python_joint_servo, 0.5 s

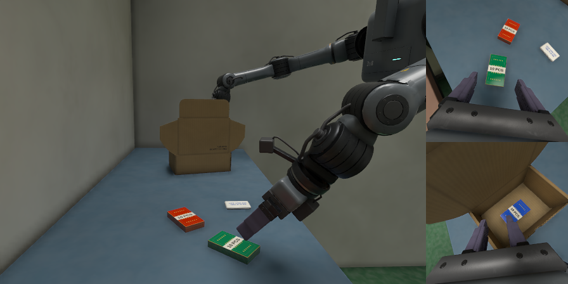R joints 73 38 -88 56 -56 23 -145, 638 -237 129, 15 56 -81, 96 -26 0, 40. L joints 65 61 -95 68 -27 20 -118, 601 436 82, 47 -42 -77, -65 -76 1, 81. Torso joints 487. Base. Camera 723 914 325, -6 -98 -18, -100 6 3
right.servo_j([1.269, 0.660, -1.528, 0.983, -0.969, 0.400, -2.522])
right.gripper.move(0.040)
left.servo_j([1.141, 1.071, -1.664, 1.181, -0.470, 0.357, -2.062])
left.gripper.move(0.081)
torso.move(0.487)
base.move(0.000, 0.000, 0.000)

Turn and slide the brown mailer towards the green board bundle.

right.servo_j([1.431, 0.464, -2.039, 0.718, -0.968, 0.902, -2.899])
